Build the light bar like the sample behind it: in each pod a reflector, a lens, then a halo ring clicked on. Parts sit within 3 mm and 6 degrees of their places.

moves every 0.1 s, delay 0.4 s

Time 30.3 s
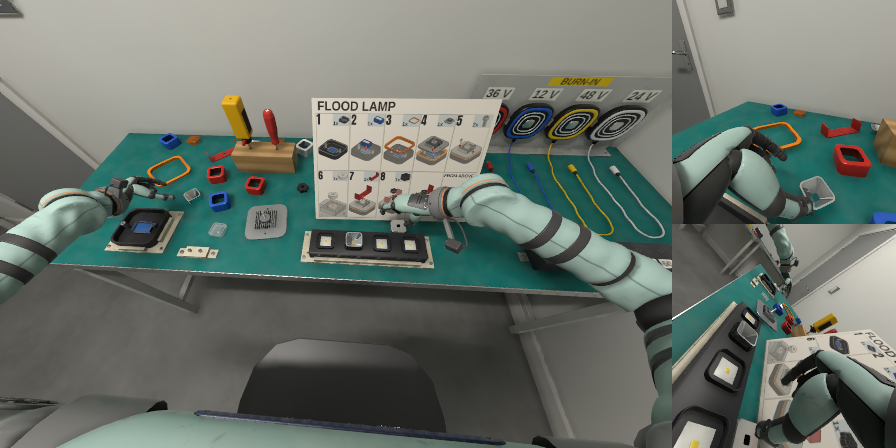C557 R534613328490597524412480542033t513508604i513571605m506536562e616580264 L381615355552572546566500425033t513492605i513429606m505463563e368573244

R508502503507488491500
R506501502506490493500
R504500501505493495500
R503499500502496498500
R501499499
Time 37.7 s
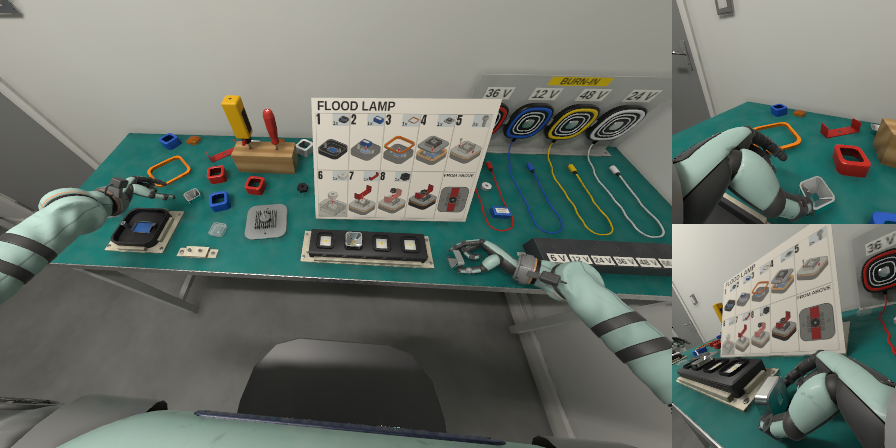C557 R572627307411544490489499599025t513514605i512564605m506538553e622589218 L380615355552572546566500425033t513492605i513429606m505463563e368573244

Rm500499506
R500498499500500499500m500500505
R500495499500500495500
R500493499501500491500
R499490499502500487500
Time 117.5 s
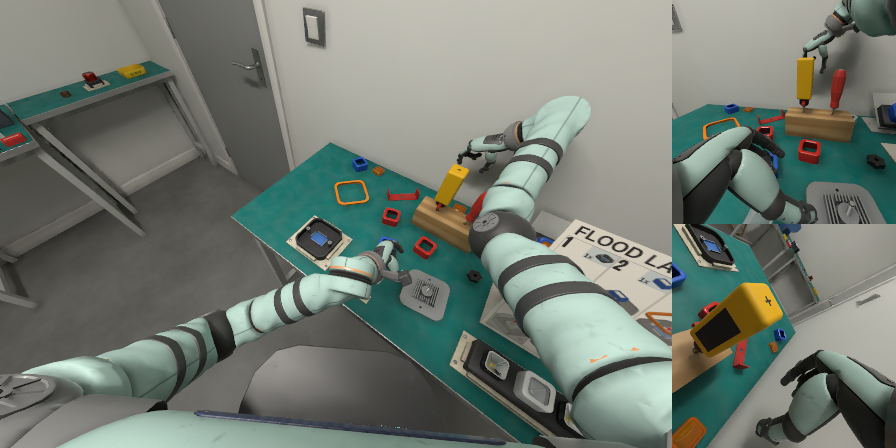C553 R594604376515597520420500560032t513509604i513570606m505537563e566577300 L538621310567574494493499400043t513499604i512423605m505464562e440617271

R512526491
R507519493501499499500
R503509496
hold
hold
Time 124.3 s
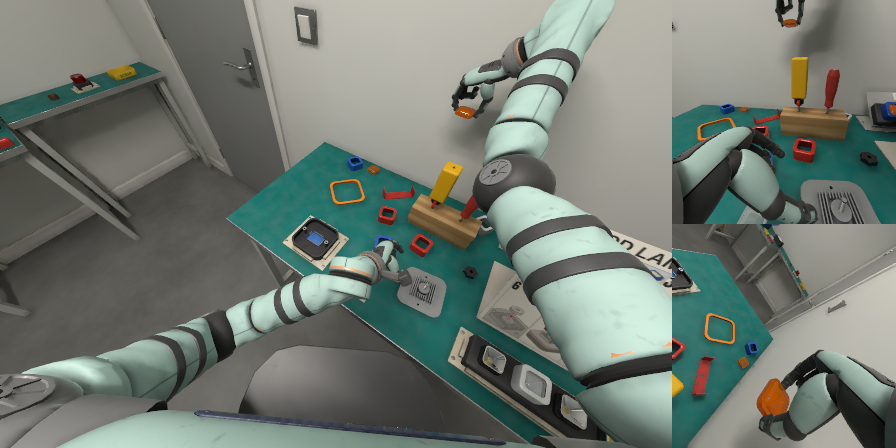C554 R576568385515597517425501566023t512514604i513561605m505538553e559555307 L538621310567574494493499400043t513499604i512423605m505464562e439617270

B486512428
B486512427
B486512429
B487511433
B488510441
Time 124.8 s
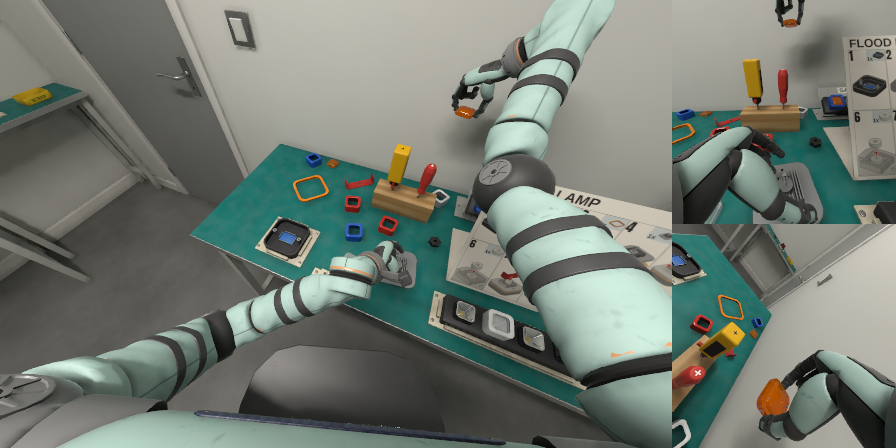C553 R577567385515597517425500566023t512514604i513561605m505538553e558555309 L538621310567574494493499400043t513499604i512423605m505464562e439617270

B490508450
B492506462
B495504474
B498502487
hold
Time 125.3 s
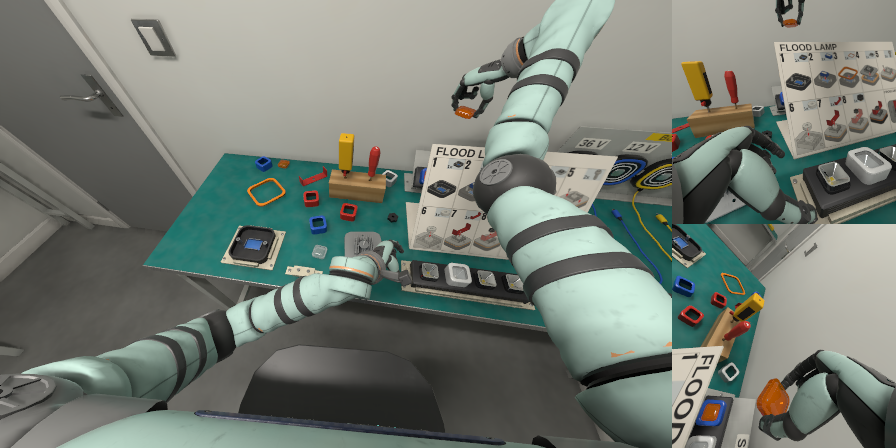C553 R577567385515597517425500566023t512514604i513561605m505538553e559555309 L538621311567574495493499400043t513499604i512423605m505464562e439617271

hold
hold
hold
R501497484500504500500 L486498500500498500500t500499500i501502500
R504499469500508500500 L472498503500496500500t500495500i501506500
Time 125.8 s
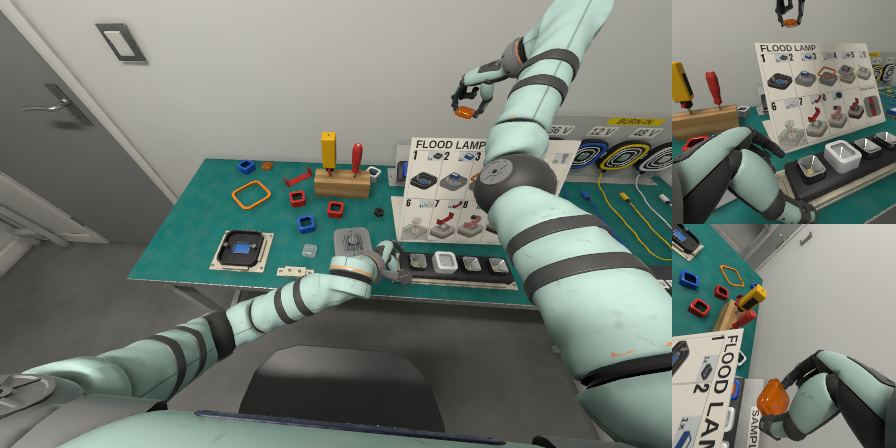C553 R577567385515597517425500566023t512514604i513561605m505538553e560555307 L538621311567574494493499400043t513499604i512423605m505464562e440617271

R505503459500512499500 L461498504501495500500i500506500e470502492
R505508454500515499500e472532489 L453498505501494499500t500495500e463500490
R503518454499515499500e481541485 L450498506500493499500i500504500e461498487
R502527457499515499500e489548480 L450498506500492500500t500488500i501513500m500500498e461496486
R501534461499515499500e496553474 L451498506500493500500t500499500i500502500m500500501
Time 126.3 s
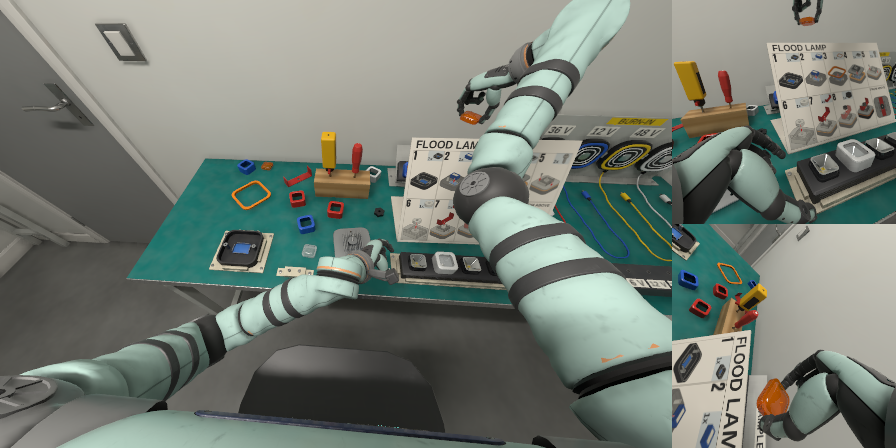C553 R578568377516597516430500572023t512514604i513561605m505538553e554560306 L530621312567574497497499400039t513497604i513426605m505464562e435618269

R499538464500515500500e502556468 L450498507500493500500i500497500m500500501
R497540465500515500500e508556461 L450498507500493500500
R496540466499516500500e514555455 L451498506501493500500
R494541467499517500500e519551449 L451498506501493500500
R493542468500517500500e523546444 L451498506500492500500
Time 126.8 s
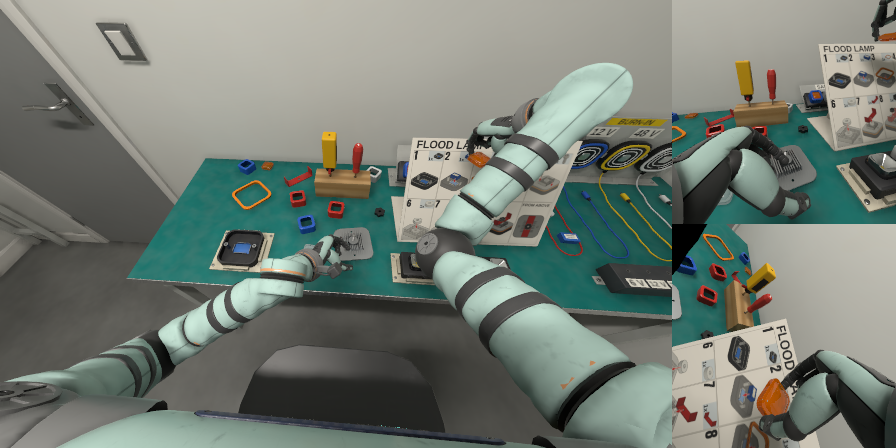C553 R580581354522597511454500589023t512514604i513561605m505538553e544583296 L503620316568573506510499401027t513489605i513435605m505464562e414616262

R492542468500517500500e526539442 L451498507500492500500
R491542468500516501500e528531441 L451499507500493500500
R487539467500513501500e528523443 L452498506501493500500
R483535467500510500500e528515448 L452498506501492501500
R484527472500507501500e523508460 L451498506500492501500
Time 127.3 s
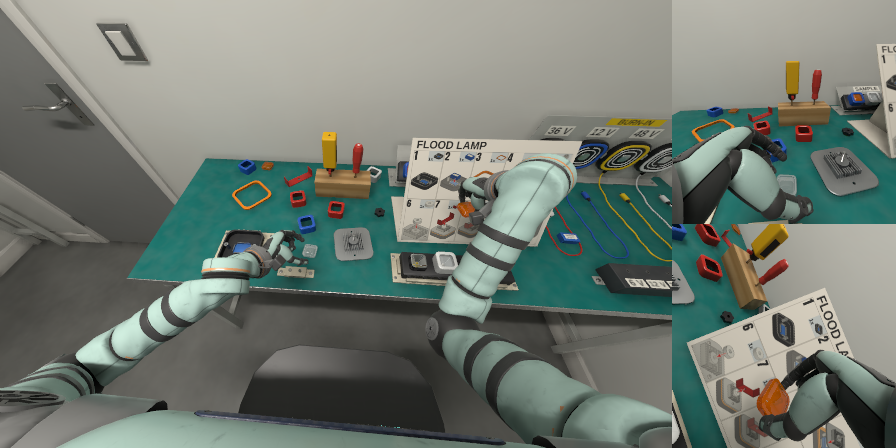C553 R577604336526596504484500599023t512514604i513561605m505538553e552612270 L475620321567573516524499403033t513492604i513429605m505464563e392607252

R488518480500504501500e516503474 L451498506500493500500
R493509489e509501487 L451499507501493500500
L451499507501492500500
L452498507500492500500
L452497506500493500500
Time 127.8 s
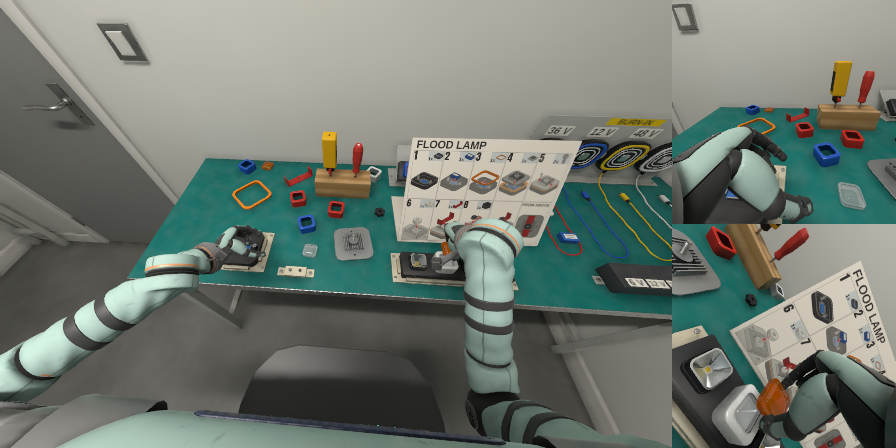C553 R570622321527596499504499600023t512514604i513561605m505538553e567623242 L447619325564573525537500407033t513492604i513429605m505464563e376592241

R501499499 L452497506501493500500
L455498505501493500500
L464498504500494500500
L475498503500496501500
L488498501
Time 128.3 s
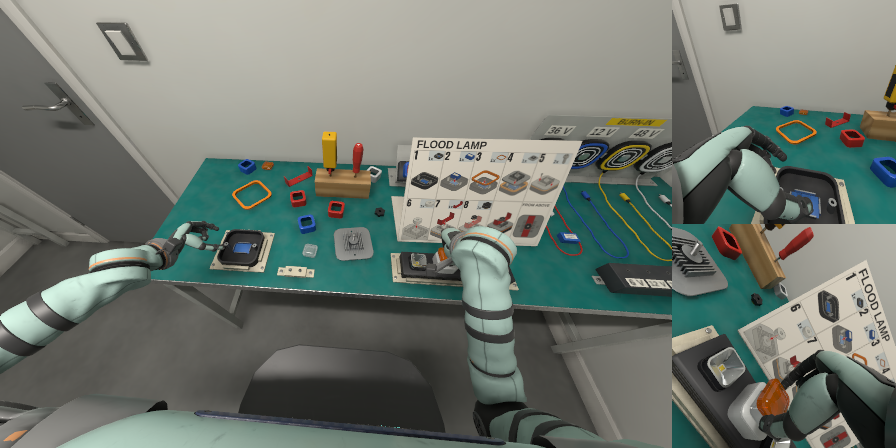C553 R568624319527596499505500600023t512514604i513561605m505538553e569624238 L420619330561572533549499413033t513492604i513429605m505464563e368576232

hold
L501498499
hold
hold
hold
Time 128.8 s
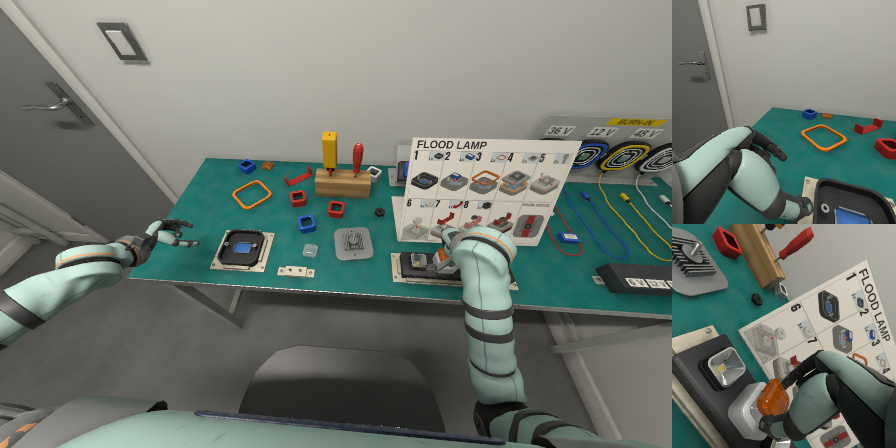C553 R569624319527596499505500600023t512514604i513561605m505538553e569624238 L405619332558572538555500416033t513492604i513429605m505464563e366568229

R502499499 L502498499
R503499500 L503497498
L503497498
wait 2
R491501499500501501500e501499501
R480503500e504499503
R474504501500501501500e506498506
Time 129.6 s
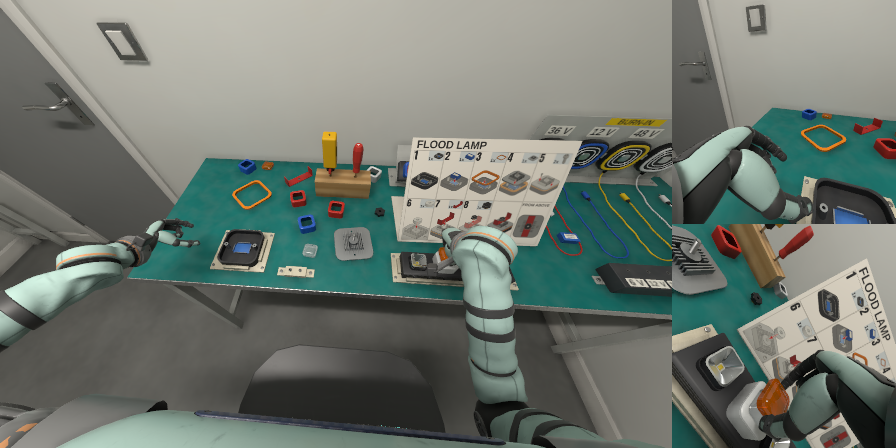C553 R569624319527596499505500600023t512514604i513561605m505538553e569624238 L406619332558572538555500416033t513492604i513429605m505464563e366569229

R472505501500501502500e506498508
R477506500e507498506
R485508500501501501500e505499503
R493509499e504499499
R499509499
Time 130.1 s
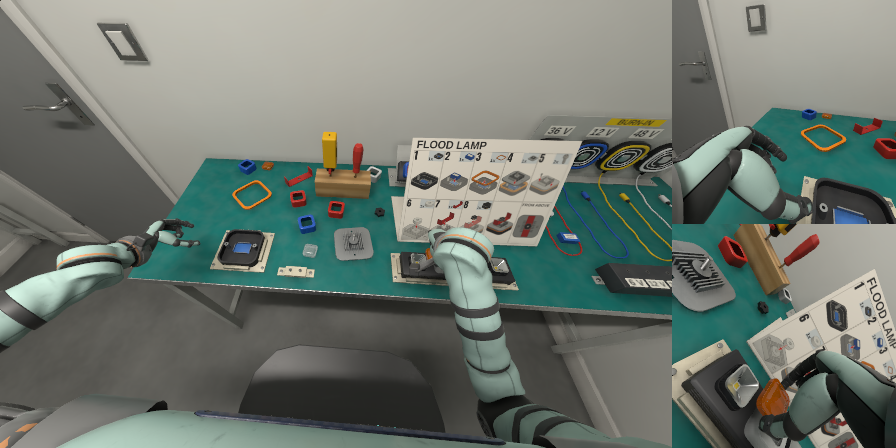C553 R560626320526597498507500600023t512514604i513561605m505538553e571623240 L406619332558572538555500416033t513492604i513429605m505464563e366569229

R501507499
R501506499e497501495
hold
hold
hold
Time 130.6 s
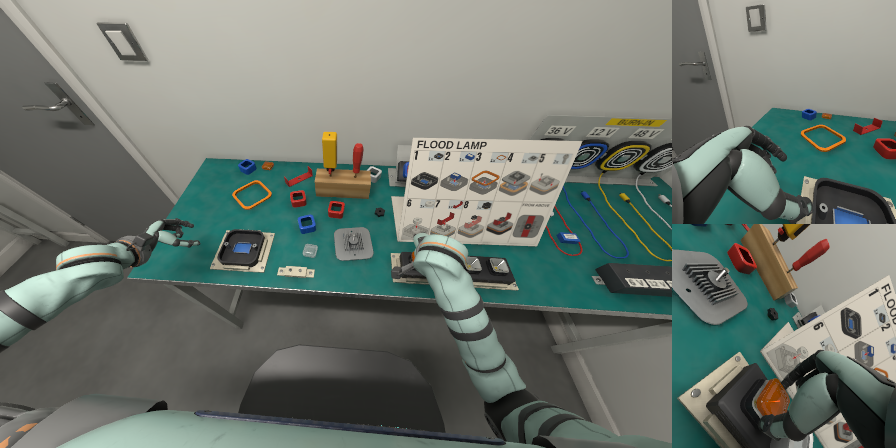C553 R554631320525597499508499600023t512514604i513561605m505538553e574622241 L406619332558572538555500416033t513492604i513429605m505464563e366569229

R501499499
Rt501511498i501490498
Rt500504500i500496500
R501498499t500499500i500501500
R501497499t500499500i500501500
Rt500498500i500502500
R501497499t500498500i500502500
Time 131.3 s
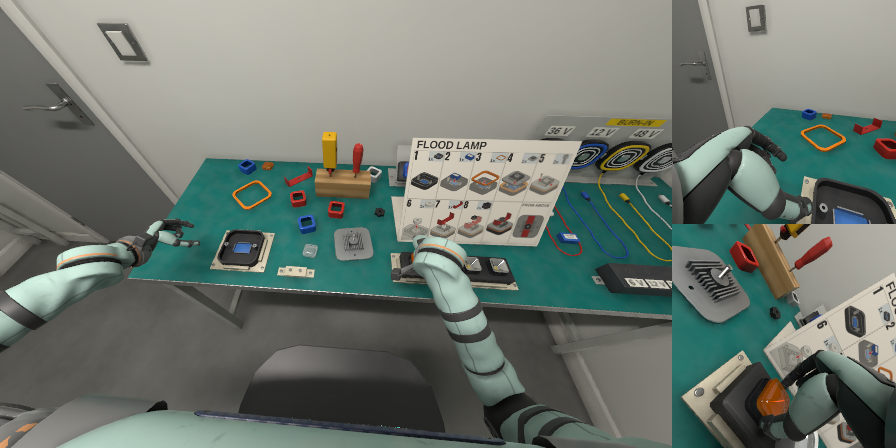C553 R554633320524597499508499600023t512514604i512561605m505538553e573623240 L406619332558572538555500416033t513492604i513429605m505464563e366569229

R502496499t500494500i500507500m500500501
R508489498i500507500m500499504
R513482497t501497500m500498506
R511479495500500502500m500499506e502499505
R503480493500501505500m500500505e505498506
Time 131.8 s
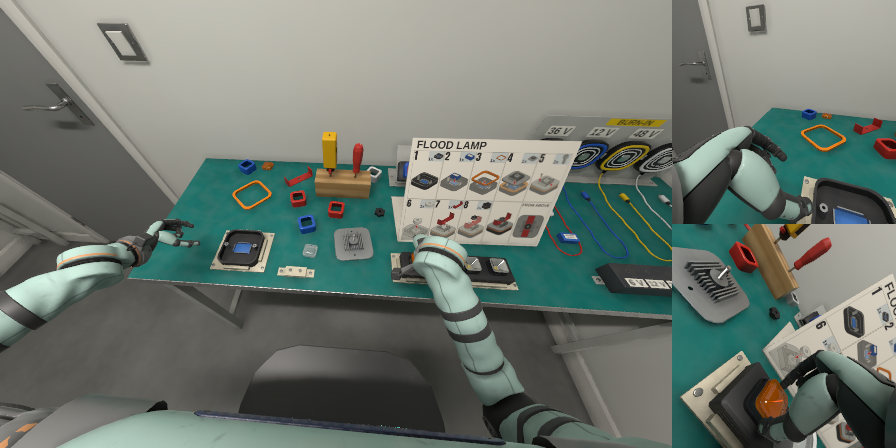C553 R554632320525597499508499600027t512511604i512564605m505538553e573623240 L406619332558572538555500416033t513492604i513429605m505464563e366569229

R485488489501501510500m500500504e503499501
R468497485502502514500e501501494
R460502483502502516500e498502490
R458503484502502517500e494503488
R458504488502502518500e500501493
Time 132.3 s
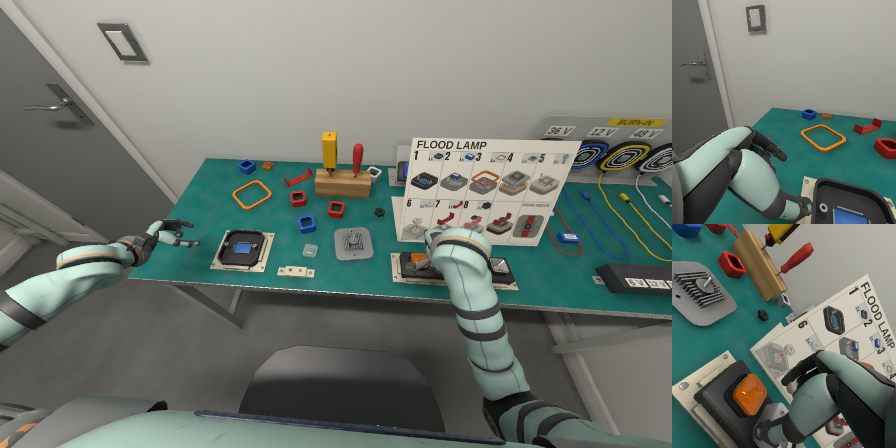C553 R556623318519598499509499600034t513507604i512571605m505537560e574622241 L406619332558572538555500416033t513492604i513429605m505464563e366569229

R460504493502502518500e500501496
R461504499502501517500e494502498
R461504505503501517500e499500506
R462503512503502518500e504497514
R464504518502502518500e499497515
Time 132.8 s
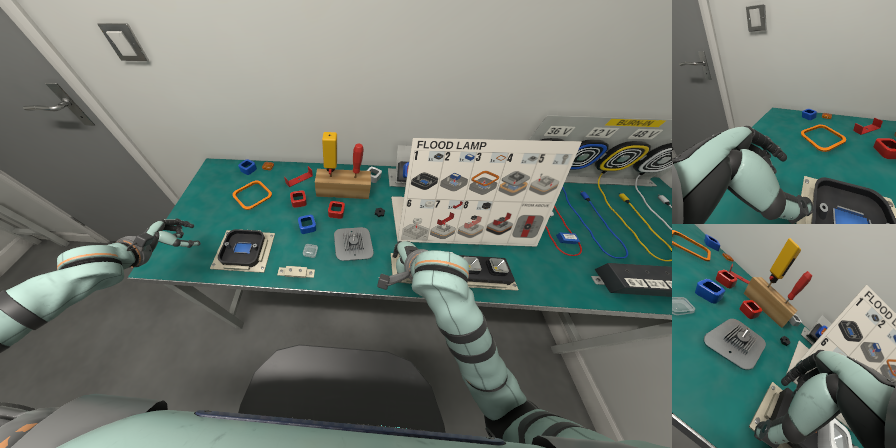C553 R533625311488599503513498599034t513507604i512571605m505536562e573623238 L406619332558572538555500416033t513492604i513429605m505464563e366569229

R465504524502501517500e494497517
R465504527503501517500e500495524 L501499499
R465505528503502517500e500494526
R467504527503502517500e500492527
R474502522503502514500e499493522
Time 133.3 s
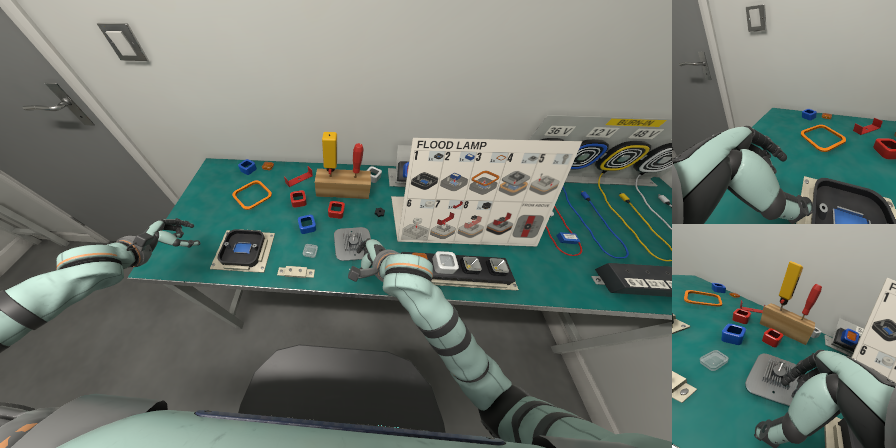C553 R510628318458590508517499599034t513507604i512571605m505536562e572623242 L406619332558572538555500416033t513492604i513429605m505464563e366569229

R483501515502501509500e500494516
R492500507501500505500e500496509
Re501499503
hold
hold
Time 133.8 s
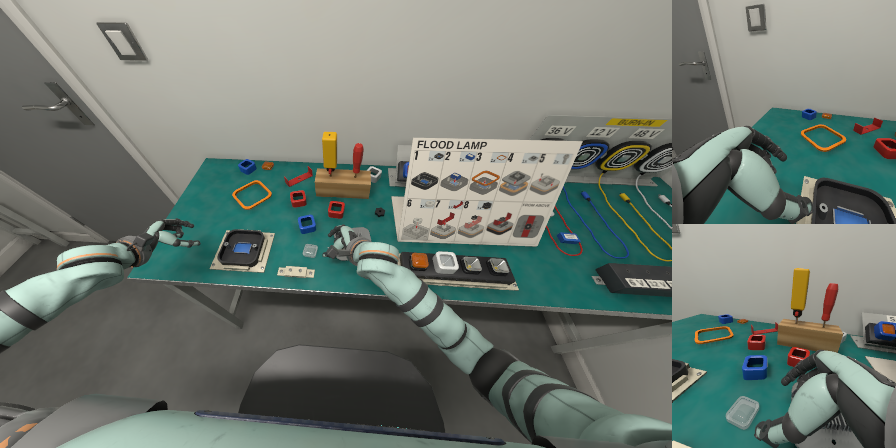C553 R492630331435575513520500598034t513507604i512571605m505536562e570619254 L406619332558572538555500416033t513492604i513429605m505464563e366569229

hold
hold
R495507501
R489514502e496498506
R486517502e497495511
R486519502e494497508
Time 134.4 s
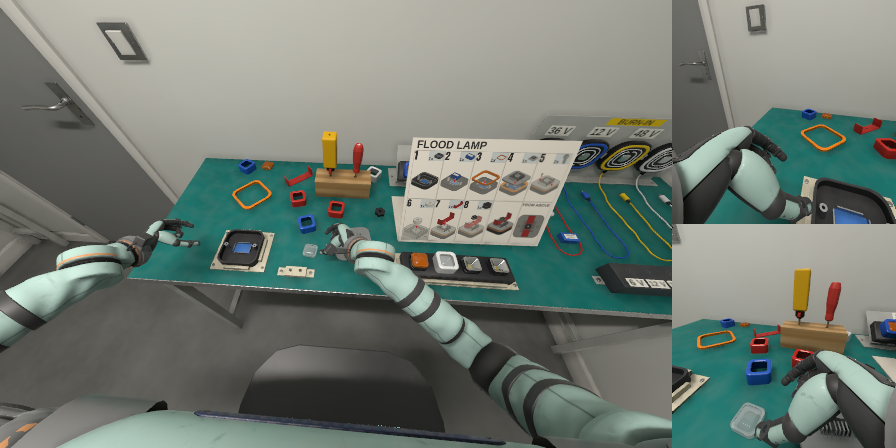C553 R491630333433573514520500598034t513507604i512571605m505536562e571619257 L406619332558572538555500416033t513492604i513429605m505464563e366569229

R488518502
R490515502
R491511501
R494508500t500503500i500498500
R497504500t500509500i500492500
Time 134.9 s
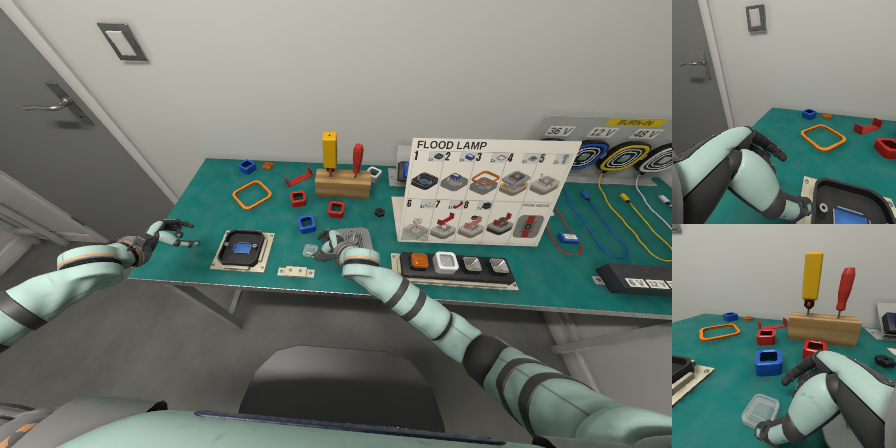C553 R484640334433573514520500598034t513507604i512571605m505536562e568618260 L406619332558572538555500416033t513492604i513429605m505464563e366569229

R499501499t500501500i500497500
R500499499t500506500i501495500m500500499
Rt500511499i501490499m500500497
Rt501515498i502486498
Rt500499500i500498500m500500501
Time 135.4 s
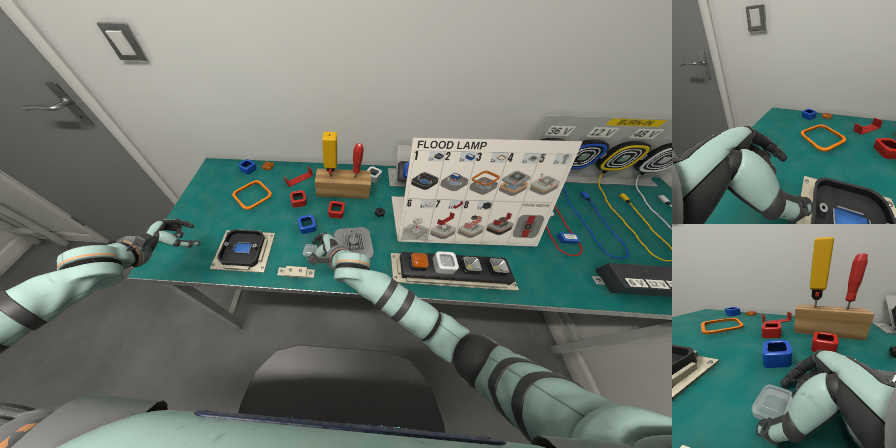C553 R480645335433573513520500598028t513511605i512567606m505536562e564618260 L406619332558572538555500416033t513492604i513429605m505464563e366569229

R501497499t501504499i501494499m500500501
R501485499t501510499i501489498m500500499
R501472499t501514498i501487497m500500497
R502463499e503495511
R504459498t501515497i501486497m500500497e507492514
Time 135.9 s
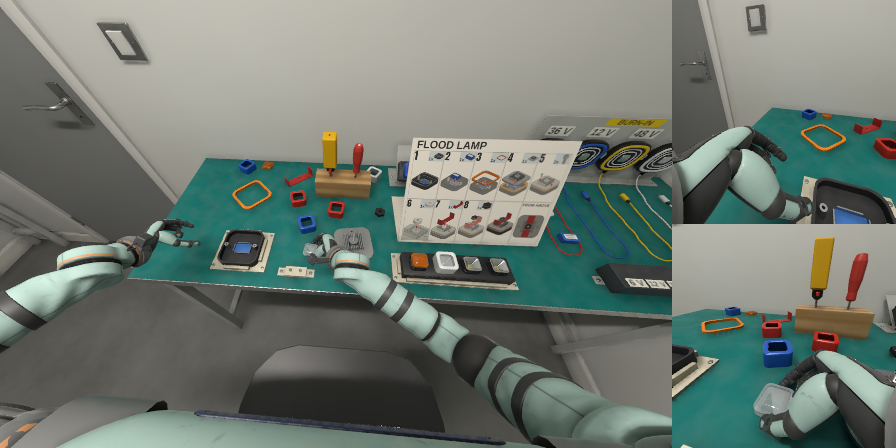C553 R480645335433573514520500598023t513514605i513563606m505536561e564618260 L406619332558572538555500416033t513492604i513429605m505464563e366569229

R512462498e509494510
R521467497500499500500m500500497e515496504
R533474494e525497498
R543480493500499500500e535496493
R549485492500498500500m500500498e542494490
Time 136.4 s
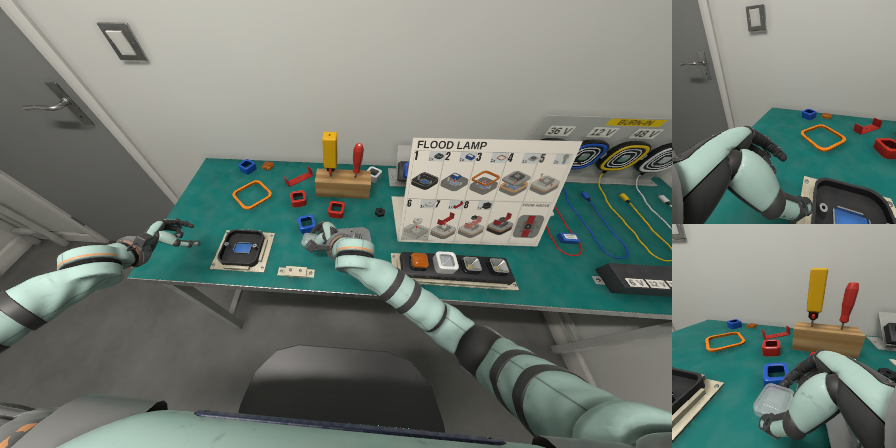C553 R482628335433573514520500598022t513515604i513562605m505536557e565616264 L406619332558572538555500416033t513492604i513429605m505464563e366569229

R551488492e545491487
R552491492500499500500e547487484
R553493492500498500500
R553496492m500501499
R552499492500499500500
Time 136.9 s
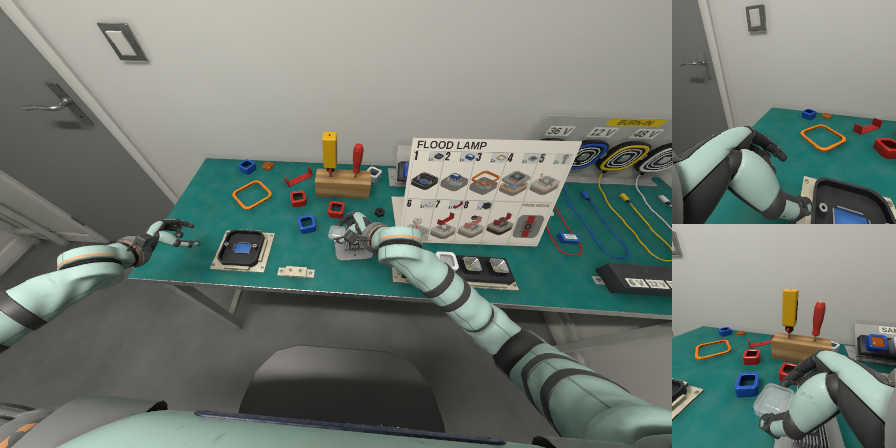C553 R500618332433573512518500598022t513515604i512562605m505536555e581614262 L406619332558572538555500416033t513492604i513429605m505464563e366569229

R552502492500498500500
R552504492
R553505492500499500500
R553506492500499500500
R552506492500498500500
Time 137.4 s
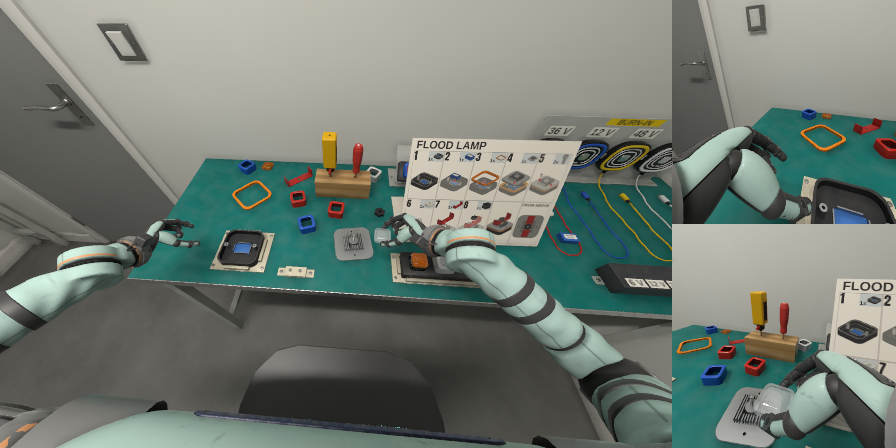C553 R528615328433573511515500599022t513515604i512562605m505537553e606604250 L406619332558572538555500416033t513492604i513429605m505464563e366569229

R552506492500498500500
R552506492
R552506492500499500500e514465485
R552506492500498500500e507480484
R552505492e501497482
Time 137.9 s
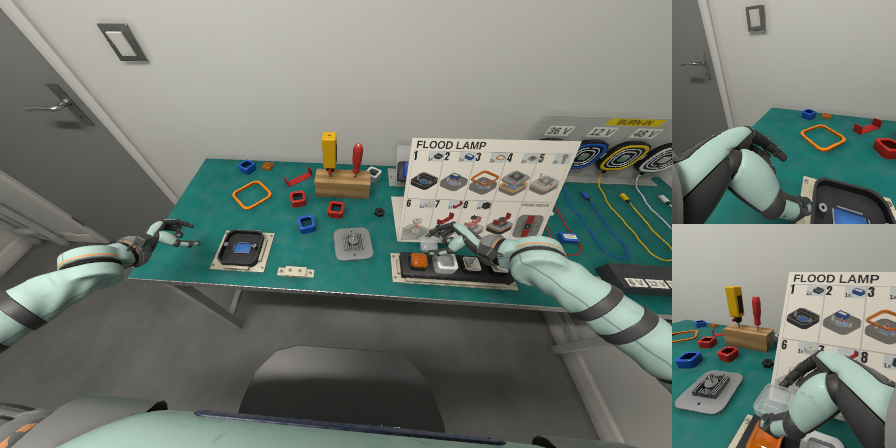C553 R560619323432573508512500599022t513515604i512562605m505537553e625586235 L406619332558572538555500416033t513492604i513429605m505464563e366569229

R551505492500498500500e497508482
R548505492e495513486
R538503493
R527502494500499500500t500514497
R513501497
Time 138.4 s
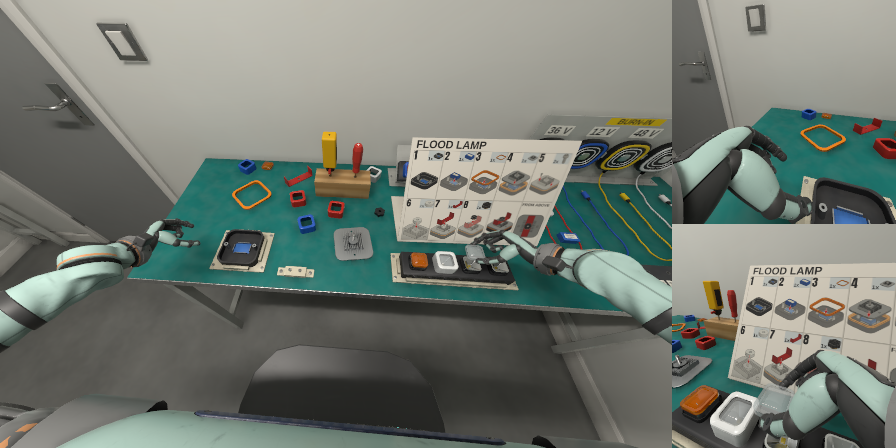C553 R586622319432573507510500600022t513515604i512562605m505537553e631571225 L406619332558572538555500416033t513492604i513429605m505464563e366569229

hold
hold
R499498499
hold
hold
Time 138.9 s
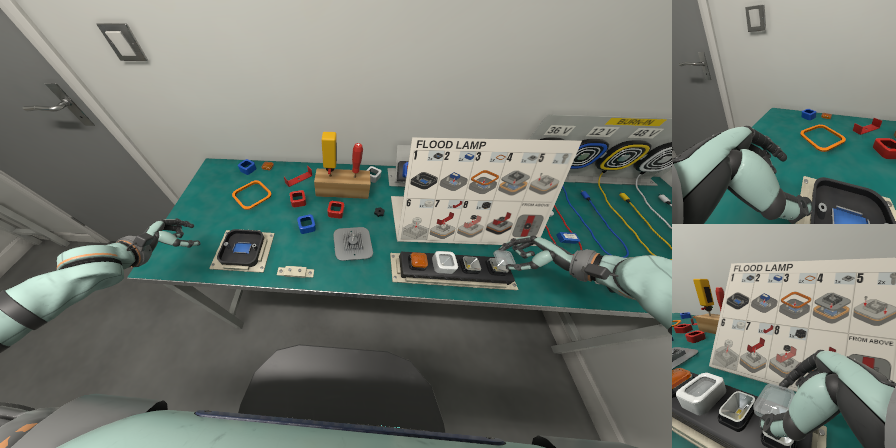C553 R605624317431573505508500600022t512515604i512562605m505537553e629576221 L405619332558572538555500416033t513492604i513429605m505464563e366569229

hold
R499499499
hold
R499498499
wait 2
R490501500
R479503501500499500500
R473504502
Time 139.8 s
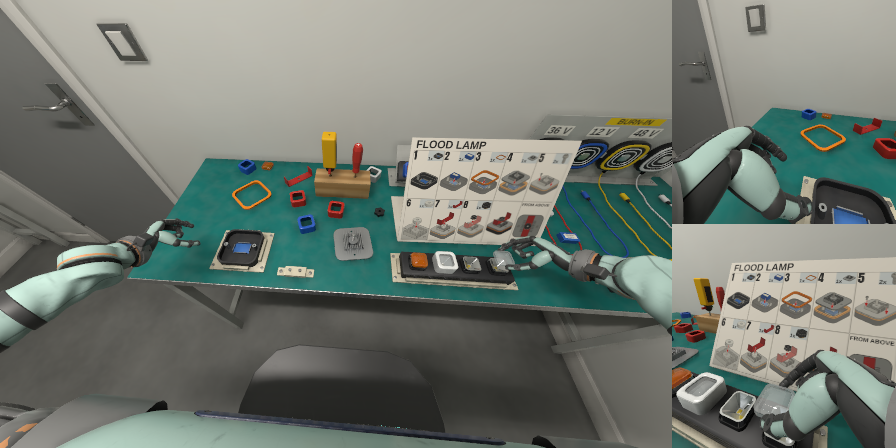C553 R604624317432573505508500600022t512515604i512562605m505537553e629576220 L406619332558572538555500416033t513492604i513429605m505464563e366569229

R472505502499500501500
R478506501499500501500
R485507500
R492509499
R497509499
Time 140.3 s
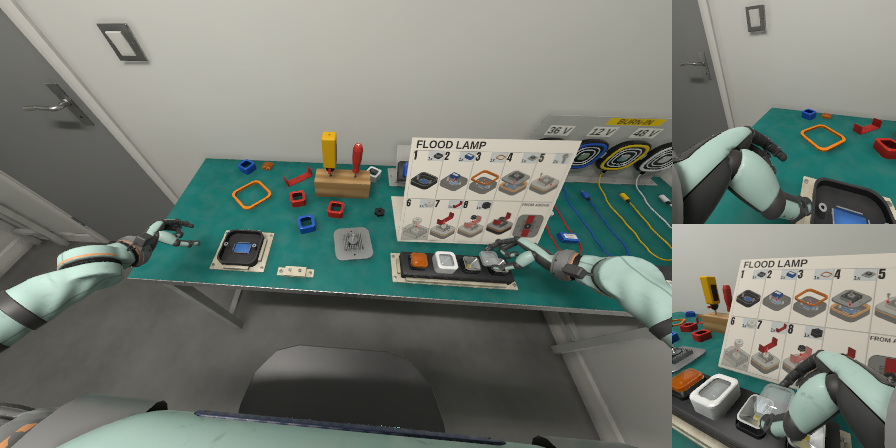C553 R595627317431573504507500600022t512515604i512562605m505537553e629577222 L406619332558572538555500416033t513492604i513429605m505464563e366569229

R500507499
R501505499
hold
R500499499
hold
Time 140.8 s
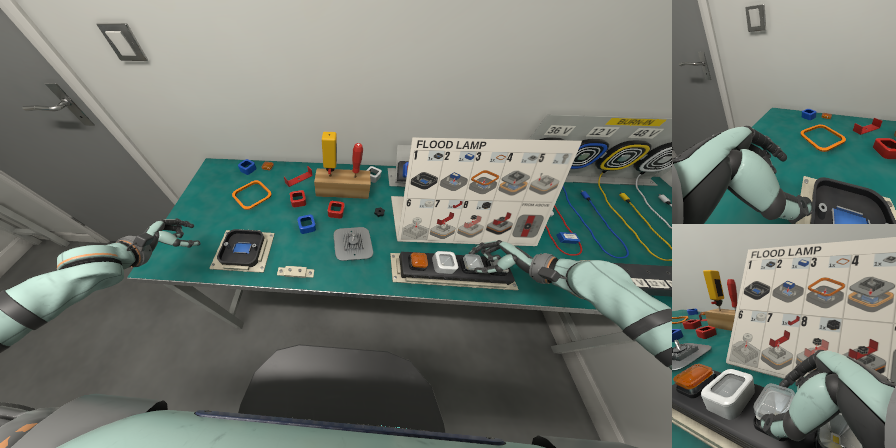C553 R589632318431572504507501600022t512515604i512562605m505537553e628580223 L406619332558572538555500416033t513492604i513429605m505464563e366569229

hold
Rt500507499i501493499
R500498499t500499500i500499500
R500497499i500501500
Rt500499500i500502500
R500497500t500499500i500502500
R501496499t500497500i500503500
R507488499t500494500i500506500m500499504
R514481497m500500505
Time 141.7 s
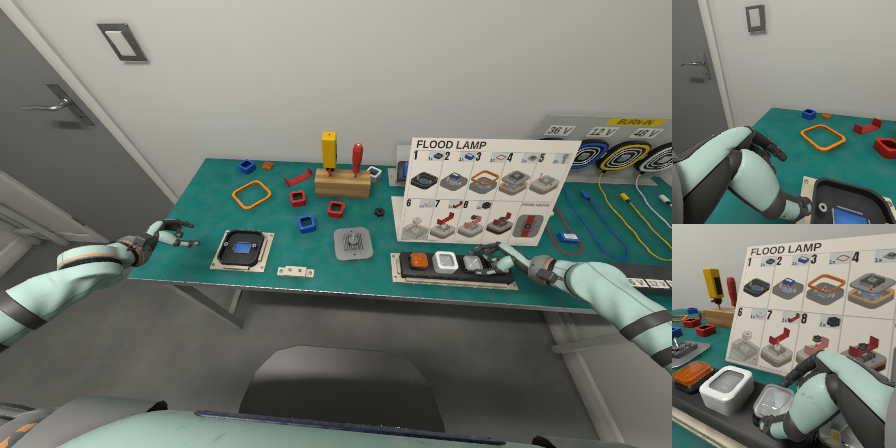C553 R590633318431572504507501600025t512513604i512563605m505537553e627581223 L406619332558572538555500416033t513492604i513429605m505464563e366569229

R516477490m500500505
R514477481t501499500m500500505
R506483468m500500505
R500490458
R498493461
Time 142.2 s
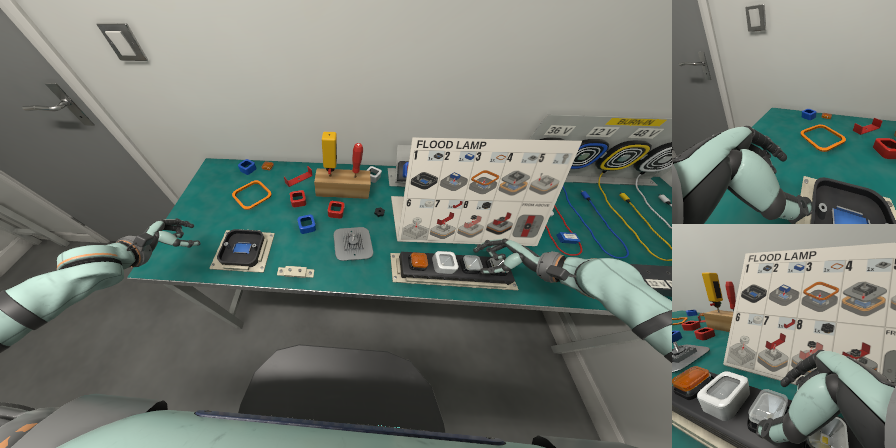C553 R593628317431572504507501600032t512508604i512569605m505537556e629578222 L406619332558572538555500416033t513492604i513429605m505464563e366569229

R497496472
R498498485
L500499500500499500500
hold
hold
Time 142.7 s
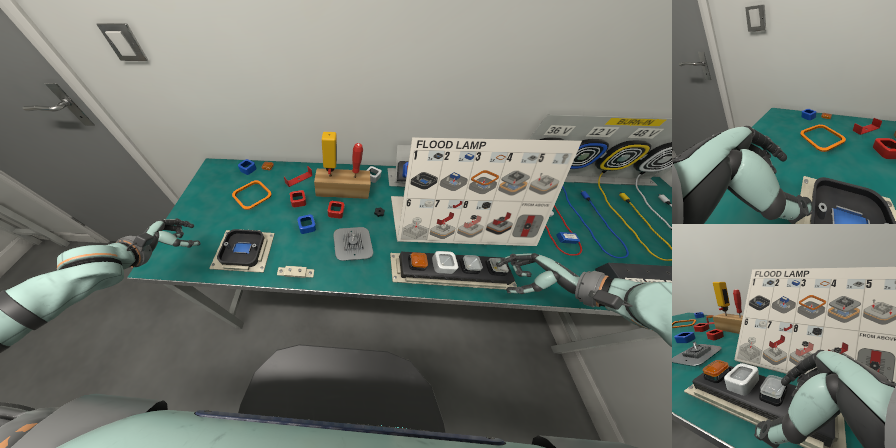C553 R596621301431572504507501600034t513507604i512570605m505537562e629568207 L406619332558572538555500416033t513492604i513429605m505464563e366569230

B501500500
B508497500
B521491500
B535485500
B545482499
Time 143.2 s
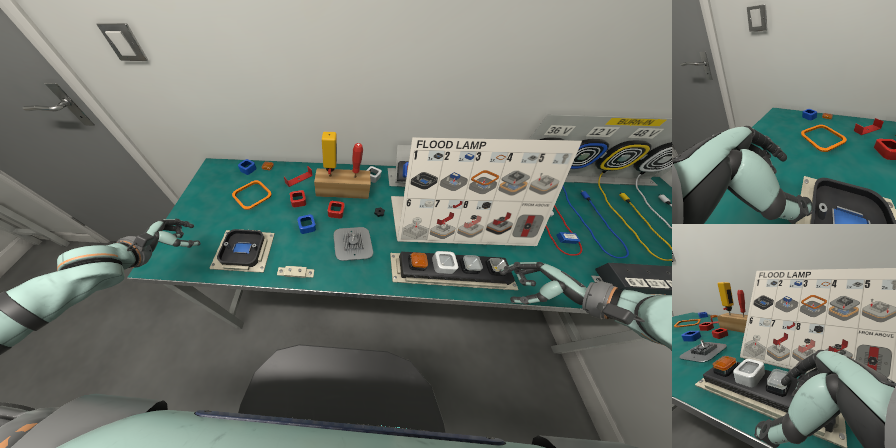C553 R596621297431572504507501600034t513507604i512570605m505537562e628568203 L405619332558572539556500417033t513492604i513429605m505464563e366570229

B549480499
B547481500
B540484500
B528489500
B513494500
